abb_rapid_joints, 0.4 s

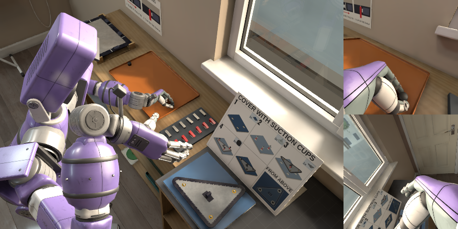R joints 125 50 -44 122 -99 108 -46, 438 -141 568, 45 67 -59, 68 -68 -25, 96, tips 15 -12 123, 21 106 124, 4 106 125, -13 107 122. L joints 0 44 -2 109 -15 -58 137, 429 443 18, 71 -6 -70, -8 -100 1, 9, tips 15 -29 124, 15 -61 125, 6 -44 68, -10 -41 60. Torso joints 465. Base. Camera 448 -602 1195, -1 64 -77, 100 0 -1
T_ROB_R: MoveAbsJ [125.5,50.0,-44.2,122.1,-99.3,108.3,-45.7], vmax, fine, tool0;
T_ROB_R: g_MoveTo 96.0;
T_ROB_R: Set_thumb [14.9,-12.0,123.1];
T_ROB_R: Set_index [21.1,105.6,124.2];
T_ROB_R: Set_middle [3.9,106.3,125.3];
T_ROB_R: Set_ring [-12.5,106.7,121.6];
T_ROB_L: MoveAbsJ [-0.2,43.6,-2.1,109.5,-15.5,-57.6,137.4], vmax, fine, tool0;
T_ROB_L: g_MoveTo 8.9;
T_ROB_L: Set_thumb [15.3,-28.6,124.1];
T_ROB_L: Set_index [15.4,-61.5,125.3];
T_ROB_L: Set_middle [6.3,-43.5,68.4];
T_ROB_L: Set_ring [-10.0,-40.5,60.4];
Set_torso [464.9];
Set_base [0.0,0.0,0.0];

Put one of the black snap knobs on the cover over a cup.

T_ROB_L: MoveAbsJ [-1.3,48.1,-0.3,118.4,-9.6,-62.6,133.8], vmax, fine, tool0;
T_ROB_L: g_MoveTo 0.0;
T_ROB_L: Set_thumb [15.5,-34.4,122.8];
T_ROB_L: Set_index [16.4,-56.4,123.8];
T_ROB_L: Set_middle [6.2,-43.5,66.6];
T_ROB_L: Set_ring [-10.0,-41.3,59.1];
Set_base [0.1,-0.2,0.0];
